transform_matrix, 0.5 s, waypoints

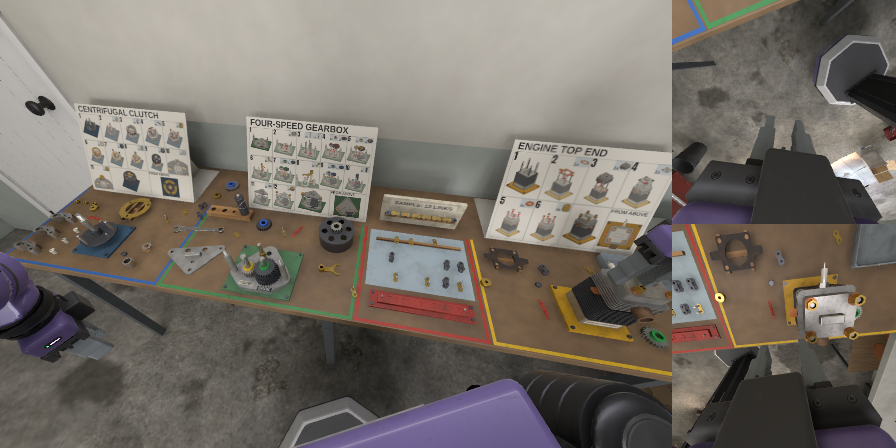R 217 -632 208, 0 1 -100, -34 -94 -1, 40. L 358 364 161, 0 -1 -100, -79 -61 1, 26. Base. Camera 126 -19 634, 64 -16 -75, -24 -97 0
right matrix: 0.941 -0.338 0.002 0.217 -0.338 -0.941 0.009 -0.632 -0.001 -0.009 -1.000 0.208; gripper: 0.040
left matrix: 0.615 -0.789 -0.003 0.358 -0.789 -0.615 -0.007 0.364 0.004 0.007 -1.000 0.161; gripper: 0.026
base: 0.000 0.000 0.000

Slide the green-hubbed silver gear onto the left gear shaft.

right matrix: 0.944 -0.331 0.000 0.140 -0.331 -0.944 0.001 -0.770 -0.001 -0.001 -1.000 0.204
left matrix: 0.615 -0.789 -0.003 0.358 -0.789 -0.615 -0.006 0.364 0.003 0.006 -1.000 0.161
